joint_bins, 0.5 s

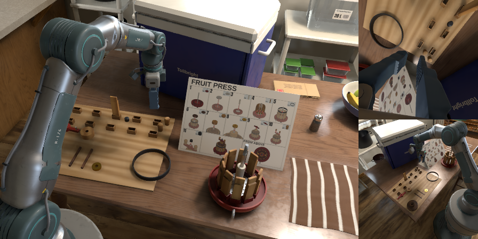R joints 21 37 83 -1 60 63, 612 -222 969, -1 -1 -100, 99 11 -1, 27. Torso joints 143. Base. Camera -298 -365 1706, 74 4 -67, 7 -100 2

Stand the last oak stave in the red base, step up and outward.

88 152 101 128 132 195 76 128 128 128 128
